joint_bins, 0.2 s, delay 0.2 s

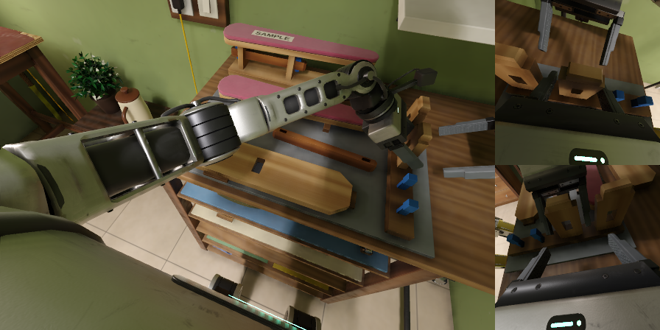R joints 46 33 -15 57 -90 100 -85, 531 -259 872, 2 82 -57, 100 -3 0, 110. L joints 59 -8 -55 49 -94 58 -58, 518 -197 865, -2 -82 -57, -100 2 0, 74. Torso joints 367. Base. Head 21 55. Camera 108 26 1230, 54 21 -82, 36 -93 0

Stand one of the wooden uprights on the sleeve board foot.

128 128 128 128 128 128 128 255 128 128 128 128 128 128 128 109 128 128 128 128 128 128
